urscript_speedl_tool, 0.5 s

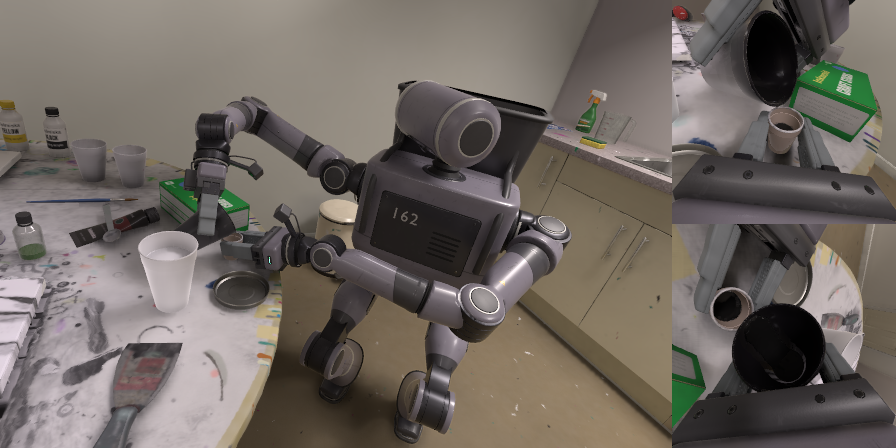R -191 386 613, 9 77 -63, 32 -62 -72, 71. L -145 432 658, -93 23 29, 30 -1 95, 39. Camera 1218, 8 47 88, 99 -16 0

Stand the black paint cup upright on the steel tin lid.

speedl(in_tool([-0.001, 0.013, -0.018, 0.04, 0.27, 0.42]), a=5) # right
rq_move(64) # right
speedl(in_tool([0.000, 0.000, 0.000, 0.00, 0.00, 0.00]), a=5) # left
rq_move(94) # left
